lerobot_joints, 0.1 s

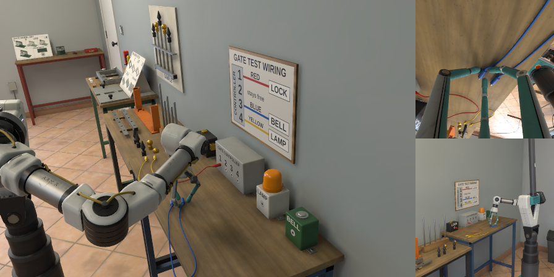R joints 68 44 -63 95 -98 87 52, 554 -101 15, 3 28 -96, -99 11 0, 25, tips 0 -20 200, 15 9 198, -17 10 200. Torso joints 291. Base. Camera 390 -1188 720, 23 89 -39, 96 -27 -7
{"j1.pos": 68.4, "j2.pos": 44.0, "j3.pos": -62.8, "j4.pos": 94.6, "j5.pos": -98.4, "j6.pos": 86.7, "j7.pos": 51.7, "grip.pos": 14, "thumb_x.pos": 0.0, "thumb_y.pos": -19.5, "thumb_z.pos": 199.9, "index_x.pos": 15.0, "index_y.pos": 9.3, "index_z.pos": 198.4, "middle_x.pos": -17.4, "middle_y.pos": 9.9, "middle_z.pos": 199.6, "t1.pos": 290.5, "forward.pos": 0.0, "left.pos": 0.0, "turn_left.pos": 0.0}

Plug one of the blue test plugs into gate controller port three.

{"j1.pos": 68.0, "j2.pos": 43.9, "j3.pos": -63.1, "j4.pos": 94.4, "j5.pos": -98.8, "j6.pos": 86.2, "j7.pos": 51.5, "grip.pos": 15, "thumb_x.pos": 0.0, "thumb_y.pos": -19.6, "thumb_z.pos": 200.2, "index_x.pos": 16.9, "index_y.pos": 9.4, "index_z.pos": 199.4, "middle_x.pos": -17.4, "middle_y.pos": 9.9, "middle_z.pos": 199.5, "t1.pos": 290.3, "forward.pos": -0.2, "left.pos": 0.0, "turn_left.pos": 0.0}
